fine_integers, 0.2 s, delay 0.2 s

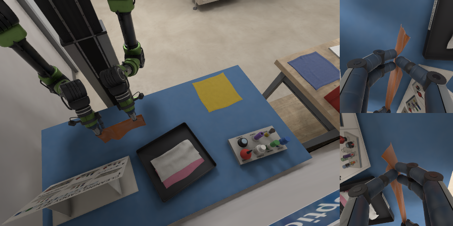R 424 -88 1014, 0 0 -100, -100 7 0, 0, tips 0 -6 144, 12 6 146, -12 7 145. L 424 77 1013, -1 0 -100, 100 8 -1, 0, tips 0 8 143, 12 -8 145, -12 -7 145. Base. Camera 850 105 1738, -44 18 -88, 42 90 -3
42427,-8820,101366,-21409,22956,23,0,0,-628,14359,1152,621,14561,-1151,718,14522,42419,7677,101321,-21281,-23061,95,0,0,762,14281,1152,-773,14478,-1152,-726,14474,0,0,0

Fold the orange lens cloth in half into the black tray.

42331,-8716,101415,-21404,22952,10,40,0,-152,14161,1152,242,14436,-1151,354,14406,42330,7803,101360,-21288,-23067,67,0,0,581,14210,1152,-531,14380,-1152,-473,14377,4501,8570,826
